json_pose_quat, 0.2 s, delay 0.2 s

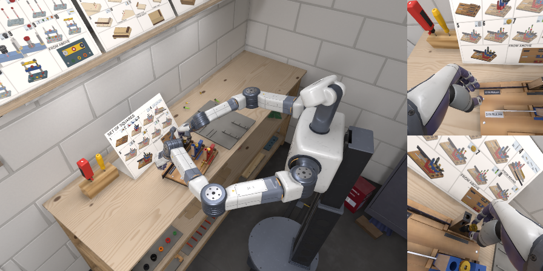R 697 -61 90, 0 0 -100, 98 -21 0, 4, tips 12 33 124, 15 60 125, 7 44 68, -10 40 60, -21 40 54. L 691 153 147, -13 -40 -91, -94 -25 24, 18, tips 15 -31 124, 21 -64 125, 4 -63 125, -12 -64 122, -27 -66 110. Base. Camera 172 970 1253, 26 -67 -70, -93 -36 -1
{"right": {"position": [0.697, -0.061, 0.090], "rotation": [0.001, -0.778, -0.628, -0.003], "gripper": 0.004, "thumb": [0.012, 0.033, 0.124], "index": [0.015, 0.060, 0.125], "middle": [0.007, 0.044, 0.068], "ring": [-0.010, 0.040, 0.060], "little": [-0.021, 0.040, 0.054]}, "left": {"position": [0.691, 0.153, 0.147], "rotation": [0.204, 0.788, -0.577, 0.067], "gripper": 0.018, "thumb": [0.015, -0.031, 0.124], "index": [0.021, -0.064, 0.125], "middle": [0.004, -0.063, 0.125], "ring": [-0.012, -0.064, 0.122], "little": [-0.027, -0.066, 0.110]}, "base": [0.000, 0.000, 0.000]}

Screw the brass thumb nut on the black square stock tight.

{"right": {"position": [0.698, -0.062, 0.091], "rotation": [0.001, -0.813, -0.583, 0.001], "gripper": 0.000, "thumb": [0.019, 0.055, 0.116], "index": [0.019, 0.040, 0.117], "middle": [0.007, 0.044, 0.064], "ring": [-0.010, 0.041, 0.057], "little": [-0.021, 0.041, 0.052]}, "left": {"position": [0.690, 0.153, 0.148]}}
